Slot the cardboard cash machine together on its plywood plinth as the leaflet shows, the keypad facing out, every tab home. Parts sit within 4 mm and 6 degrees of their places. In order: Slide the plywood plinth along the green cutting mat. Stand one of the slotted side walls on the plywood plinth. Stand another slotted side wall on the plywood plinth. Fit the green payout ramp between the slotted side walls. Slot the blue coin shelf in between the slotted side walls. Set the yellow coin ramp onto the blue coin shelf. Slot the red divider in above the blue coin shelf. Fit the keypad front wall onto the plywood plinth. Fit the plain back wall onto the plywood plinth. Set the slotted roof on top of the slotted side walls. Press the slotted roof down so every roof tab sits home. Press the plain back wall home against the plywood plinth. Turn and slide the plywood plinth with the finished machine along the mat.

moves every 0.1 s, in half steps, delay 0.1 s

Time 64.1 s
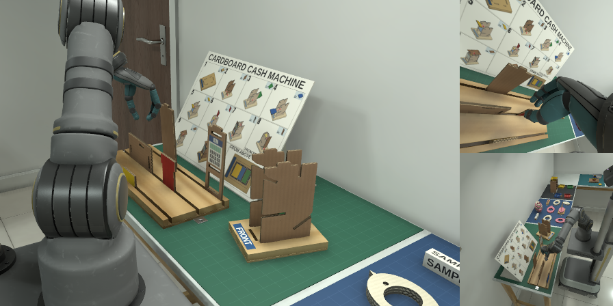C522 R446583504503600497599497512017t513525605i518554605m504555605e446525428

R463536613504444502500
R500534609504448502500
R534530592504454502500
R548522576504462502500
R550516556504470502500
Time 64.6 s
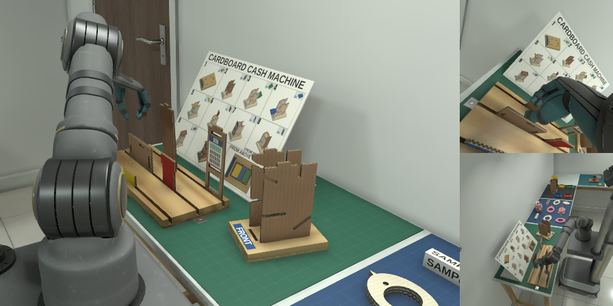C522 R441590526502600499588498548017t513525605i518554605m504555605e445536438

R542510541504478502500
R528506523
R515502510
R506500501500498500500
hold
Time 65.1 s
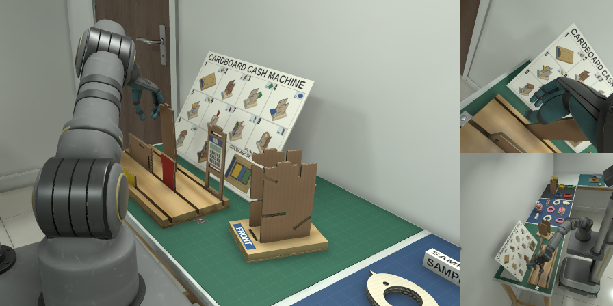C522 R447592533501600501581498558017t513525605i518554605m504555605e448538439

R502498498
hold
hold
B499500500
B491500500
B476500500
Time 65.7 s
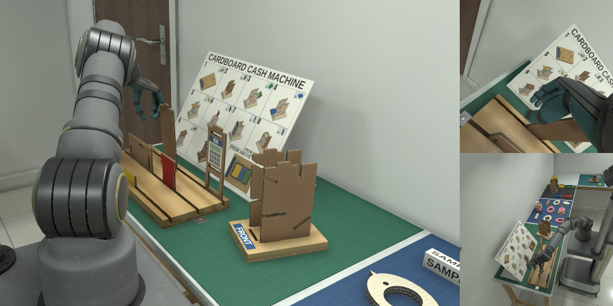C522 R446592533501600501581499559017t513525605i518554605m504555605e448538439

B459501501
B448501501
B445501501
B450500500
B463500500
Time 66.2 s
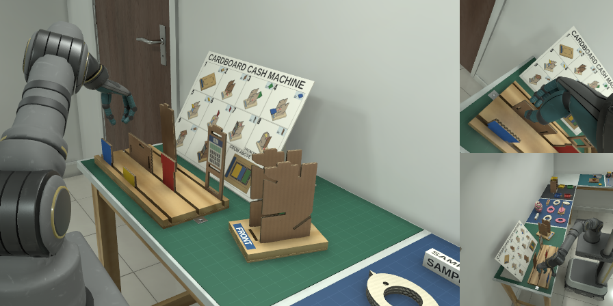C522 R426592519501600501581498559017t513525605i518554605m504555605e428538426

B481500500
hold
hold
hold
hold
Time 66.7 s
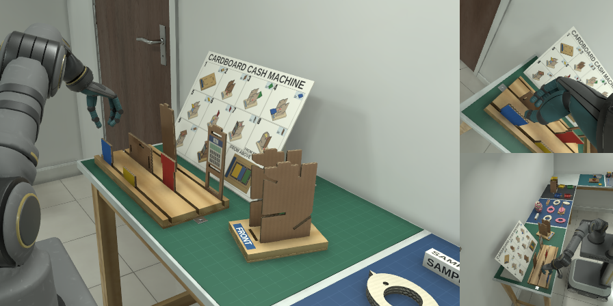C522 R423592517501600501581499559017t513525605i518554605m504555605e424538423

hold
hold
R502512498
R504526498
R504538498500502502500
R504540500
